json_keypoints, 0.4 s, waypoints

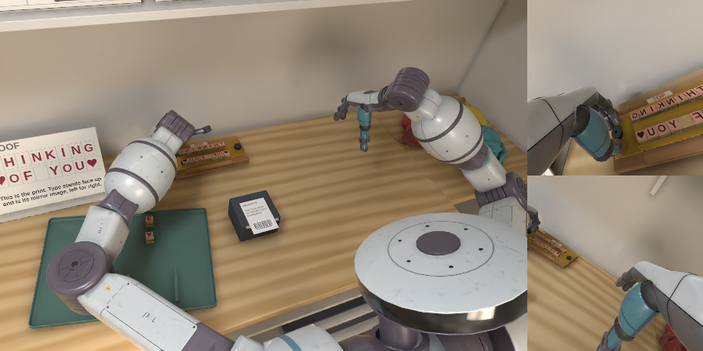R 720 -282 246, 0 0 -100, 100 0 0, 119, tips 21 -14 152, 30 130 154, 6 130 155. L 951 217 48, 2 -1 -100, -98 -19 -1, 28, tips 21 -34 153, 34 -83 154, 9 -83 154. Base. Camera -13 418 1018, 60 -35 -72, -39 -91 12
{"right": {"points": [719.9, -281.8, 365.5, 650.3, -281.9, 245.5, 789.3, -281.9, 245.5], "thumb": [21.3, -13.6, 151.9], "index": [30.0, 129.6, 153.6], "middle": [5.7, 130.3, 154.5]}, "left": {"points": [949.1, 218.2, 167.8, 927.3, 212.6, 47.5, 974.9, 221.6, 48.2], "thumb": [20.9, -33.7, 153.0], "index": [33.7, -82.7, 154.1], "middle": [9.1, -82.5, 154.2]}, "base": [0.0, 0.0, 0.000]}

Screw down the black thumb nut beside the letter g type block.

{"right": {"points": [720.0, -282.2, 365.5, 650.4, -282.2, 245.5, 789.4, -282.2, 245.5], "index": [30.0, 129.5, 153.6], "middle": [5.7, 130.2, 154.5]}, "left": {"points": [952.1, 213.9, 167.7, 941.4, 194.7, 47.3, 966.0, 236.6, 48.2], "thumb": [21.1, -33.0, 153.0], "index": [33.7, -82.6, 154.2], "middle": [9.1, -82.4, 154.3]}, "base": [0.1, -0.1, 0.000]}
